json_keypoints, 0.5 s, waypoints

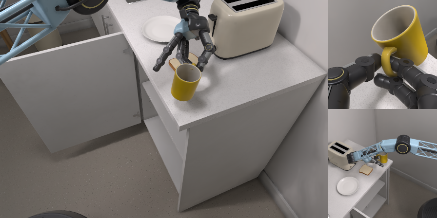R 699 -417 1029, -81 -41 -43, -23 88 -41, 0, tips 0 -11 175, 30 126 155, 0 11 174, -30 -2 166. Camera 74 -552 1583, 59 23 -77, 37 -93 0
{"arm": {"points": [795.9, -367.8, 1080.3, 701.5, -425.7, 1032.8, 697.0, -408.0, 1024.5], "thumb": [0.0, -11.2, 175.1], "index": [30.3, 126.3, 155.2], "middle": [0.0, 11.1, 174.5], "ring": [-30.3, -2.5, 166.4]}}

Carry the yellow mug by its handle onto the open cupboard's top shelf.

{"arm": {"points": [697.3, -209.2, 1054.1, 633.7, -304.1, 1015.9, 623.6, -290.8, 1005.0], "thumb": [0.0, -11.0, 174.5], "index": [30.3, 125.9, 155.3], "middle": [0.0, 2.2, 168.9], "ring": [-30.3, 4.2, 169.9]}}
